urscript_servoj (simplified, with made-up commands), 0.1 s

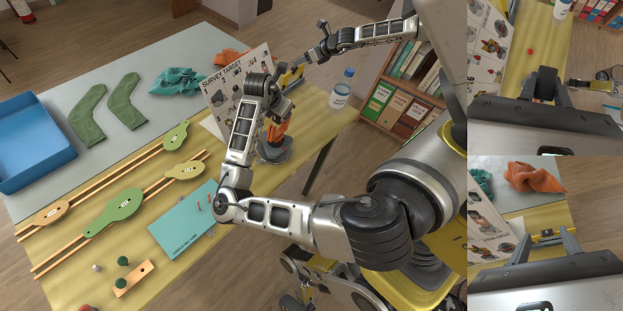R joints 100 50 -121 85 -117 31 51, 637 -308 154, 70 6 -71, 9 -100 0, 55. L joints 50 21 -42 104 -107 90 -24, 440 -3 202, 5 -61 -79, -100 -9 0, 31. Torso joints 377. Base. Camera 70 479 774, 46 -36 -81, -61 -79 0
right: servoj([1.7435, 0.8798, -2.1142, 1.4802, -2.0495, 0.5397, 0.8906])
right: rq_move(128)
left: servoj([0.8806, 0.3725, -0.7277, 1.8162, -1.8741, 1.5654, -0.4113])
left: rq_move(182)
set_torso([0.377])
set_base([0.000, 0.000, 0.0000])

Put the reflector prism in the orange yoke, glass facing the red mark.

left: servoj([0.8782, 0.3729, -0.7289, 1.8132, -1.8760, 1.5615, -0.4149])
left: rq_move(255)
